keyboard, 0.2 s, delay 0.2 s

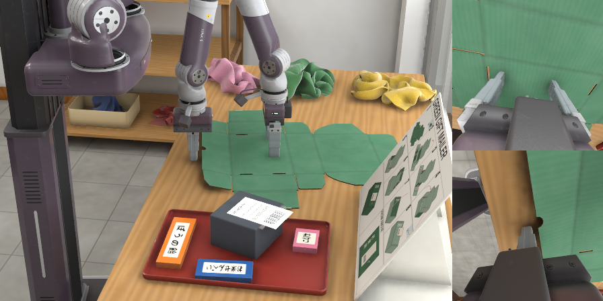R -85 879 1704, 0 100 0, 100 0 2, 0. L 120 881 1769, 0 100 0, 2 0 -100, 94. Base. Camera 896, 0 45 89, 100 0 0

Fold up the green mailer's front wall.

R> d6 f1
